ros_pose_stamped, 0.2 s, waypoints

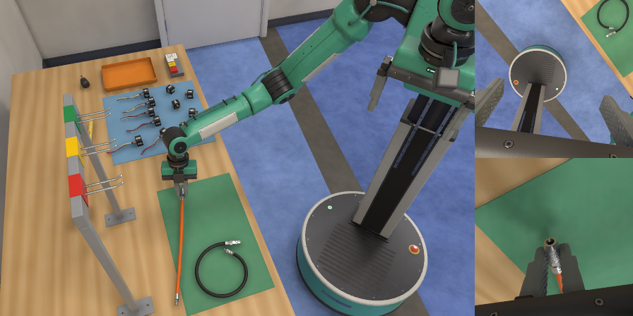R 500 -609 52, 20 15 -97, -58 81 0, 15. L 497 -72 696, 0 0 -100, 0 -100 0, 110. Camera 1018 -76 1126, -54 -33 -78, -53 84 1
right_pose: {position: {x: 0.5001, y: -0.6087, z: 0.0515}, orientation: {x: -0.302, y: 0.945, z: 0.041, w: 0.122}}
right_gripper: {position: 0.0145}
left_pose: {position: {x: 0.4970, y: -0.0719, z: 0.6959}, orientation: {x: -1.000, y: -0.001, z: 0.001, w: 0.001}}
left_gripper: {position: 0.1100}

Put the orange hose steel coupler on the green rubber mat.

right_pose: {position: {x: 0.4984, y: -0.6103, z: 0.0310}, orientation: {x: -0.302, y: 0.945, z: 0.039, w: 0.121}}
right_gripper: {position: 0.0000}
left_pose: {position: {x: 0.4967, y: -0.0717, z: 0.6960}, orientation: {x: -1.000, y: -0.001, z: 0.000, w: 0.000}}
